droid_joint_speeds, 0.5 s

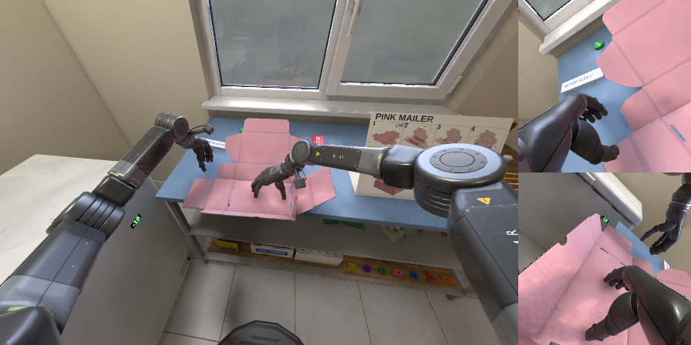R joints 97 13 -116 64 -43 43 121, 555 21 18, 0 -1 -100, 4 100 -1, 89, tips 15 -5 125, 21 99 125, 4 98 125, -13 99 122, -28 99 105. L joints 68 33 -44 65 53 -77 21, 655 282 66, -17 -13 -98, -98 -1 17, 57, tips 15 -11 125, 21 -83 126, 4 -83 125, -13 -84 122, -28 -86 109. Torso joints 232. Base. Head 6 38. Camera 130 10 543, 72 8 -69, 11 -99 -1

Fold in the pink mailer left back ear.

[-0.06, -0.03, 0.01, -0.07, 0.00, 0.00, -0.05, 0.08, 0.000, 0.000, 0.000, 0.000, 0.000, 0.000, 0.000, 0.003, 0.001, 0.000, 0.000, 0.000, 0.000, 0.000, 0.000, 0.01, -0.01, 0.00, -0.03, 0.00, 0.01, -0.01, 0.40, 0.000, 0.000, 0.000, 0.000, 0.000, 0.000, 0.000, 0.000, 0.000, 0.000, 0.000, 0.000, 0.000, 0.000, 0.000, -0.001, 0.000, 0.000, 0.000, 0.00, 0.00]
